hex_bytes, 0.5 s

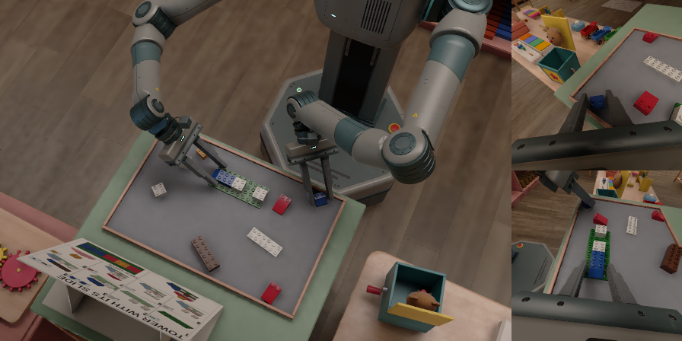R -87 1548 713, 66 68 -33, -45 0 -90, 46. L 194 1555 644, 22 68 -70, -96 0 -30, 42. Base. Camera 2365, 1 91 42, 100 -1 0

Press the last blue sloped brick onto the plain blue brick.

8AE81B7697FA80380BA3785B84077C77E801887FFF800800800
